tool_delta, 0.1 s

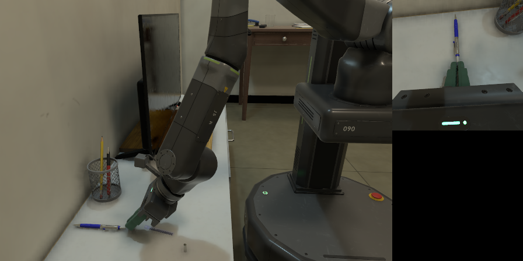R -154 459 533, -67 74 5, 7 0 100, 3. Camera 481, 0 39 92, 100 1 0

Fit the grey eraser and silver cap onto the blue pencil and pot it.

R501500502500500500497
